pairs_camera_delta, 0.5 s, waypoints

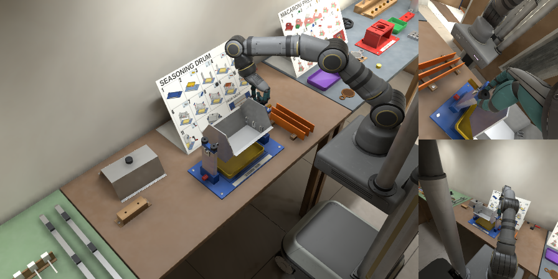R 179 -137 1419, 1 69 72, 76 47 -45, 12, tips 13 22 104, 13 57 105, 5 36 62. Base. Camera 1116, -1 -69 -72

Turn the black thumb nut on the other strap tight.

position x=+1 y=+0 z=+0 rotation rx=+0.2 ry=+38.2 rz=+40.2 grip=-12 thumb thumb_x=+1 thumb_y=+12 thumb_z=-3 index index_x=+1 index_y=-12 index_z=-3 middle middle_x=+0 middle_y=+0 middle_z=-3 | base forward=+0 left=+0 turn_left=+0.0
